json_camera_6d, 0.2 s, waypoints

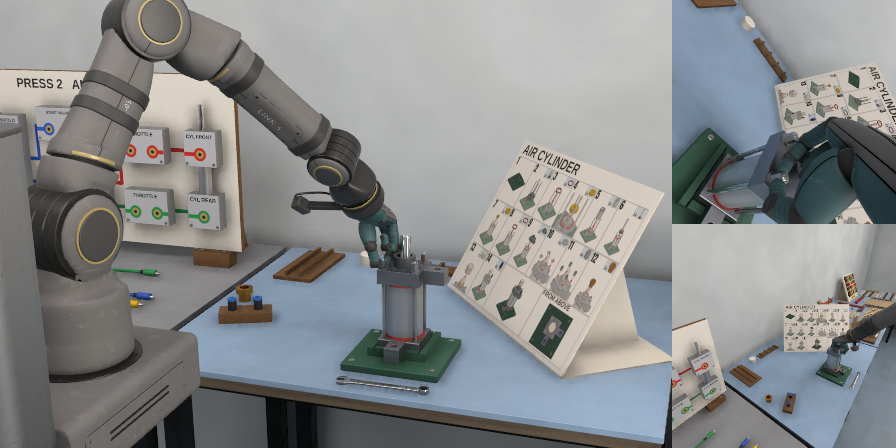R 75 65 1468, 18 97 19, 51 -25 82, 1, tips 14 29 91, 16 46 93, 6 38 53. Base. Camera 1414, -2 -96 -27
{"arm": {"position": [0.075, 0.065, 1.468], "rotation": [-0.840, 0.051, 0.540, 0.512, -0.255, 0.820], "gripper": 0.001, "thumb": [0.014, 0.029, 0.091], "index": [0.016, 0.046, 0.093], "middle": [0.006, 0.038, 0.053]}, "base": [0.000, 0.000, 0.000]}

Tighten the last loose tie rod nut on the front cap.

{"arm": {"position": [0.074, 0.065, 1.468], "rotation": [-0.915, 0.097, 0.391, 0.356, -0.260, 0.898], "gripper": 0.000, "thumb": [0.014, 0.028, 0.091], "index": [0.016, 0.047, 0.093], "middle": [0.006, 0.038, 0.053]}, "base": [0.000, 0.000, 0.000]}
